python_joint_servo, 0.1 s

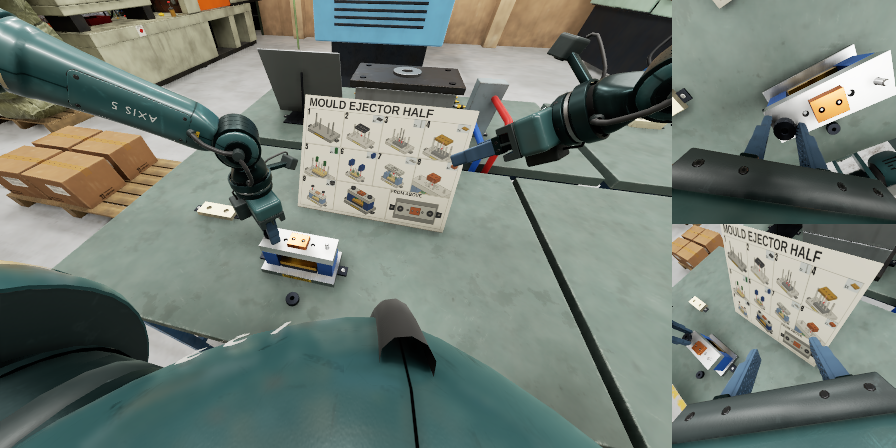R joints 92 58 -76 114 -91 60 14, 505 -141 1126, 49 51 -71, 71 -70 -1, 68. L joints -47 137 34 123 -74 56 19, 375 223 964, 0 -1 -100, -65 -76 0, 34. Torso joints 412. Base. Head 13 48. Camera 106 17 1337, 65 15 -75, 22 -98 0
right.servo_j([1.610, 1.008, -1.327, 1.993, -1.596, 1.050, 0.239])
right.gripper.move(0.068)
left.servo_j([-0.817, 2.387, 0.596, 2.154, -1.292, 0.971, 0.333])
left.gripper.move(0.034)
torso.move(0.412)
base.move(0.000, 0.000, 0.000)
head.move(0.221, 0.846)

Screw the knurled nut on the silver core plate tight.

left.servo_j([-0.811, 2.392, 0.590, 2.152, -1.281, 0.968, 0.773])
